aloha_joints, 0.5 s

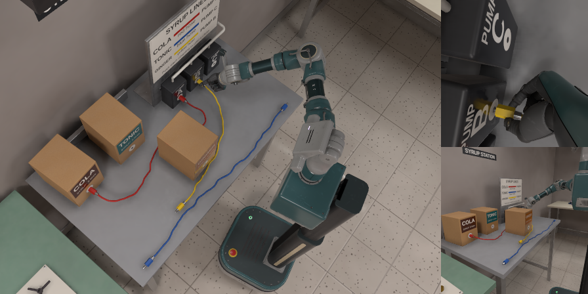R joints 93 66 -123 93 -117 39 -9, 604 -361 55, 70 43 -57, -15 -70 -70, 3, tips 14 33 124, 17 60 125, 6 44 71, -10 40 63, -21 39 57. Torso joints 761. Base. Camera 191 577 1665, 11 -40 -91, -88 -46 9
[1.616, 1.146, -2.139, 1.623, -2.043, 0.688, -0.158, 0.03, 0.014, 0.033, 0.124, 0.017, 0.060, 0.125, 0.006, 0.044, 0.071, -0.010, 0.040, 0.063, -0.021, 0.039, 0.057, 0.761, 0.000, 0.000, 0.000]

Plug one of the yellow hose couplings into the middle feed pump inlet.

[1.616, 1.146, -2.139, 1.623, -2.045, 0.686, -0.159, 0.00, 0.020, 0.066, 0.108, 0.022, 0.029, 0.109, 0.007, 0.044, 0.065, -0.010, 0.041, 0.057, -0.021, 0.040, 0.052, 0.761, 0.000, 0.000, 0.000]
